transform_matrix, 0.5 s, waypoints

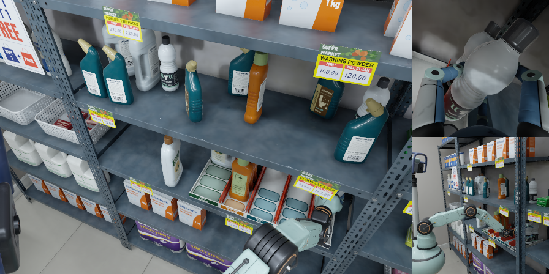R 812 -308 139, 98 -18 -8, -18 -98 6, 70, tips 0 -33 147, 35 31 147, -39 31 147. Base. Camera -38 -141 1071, 66 30 -69, 41 -91 0
matrix: 0.090 -0.177 0.980 0.812 0.049 -0.982 -0.182 -0.308 0.995 0.064 -0.080 0.139; gripper: 0.070; thumb: 0.000 -0.033 0.147; index: 0.035 0.031 0.147; middle: -0.039 0.031 0.147
base: 0.000 0.000 0.000

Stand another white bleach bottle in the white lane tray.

matrix: 0.112 -0.178 0.978 0.822 0.046 -0.982 -0.184 -0.309 0.993 0.066 -0.102 0.127; gripper: 0.056; thumb: 0.000 -0.010 0.138; index: 0.031 0.016 0.145; middle: -0.032 0.016 0.145
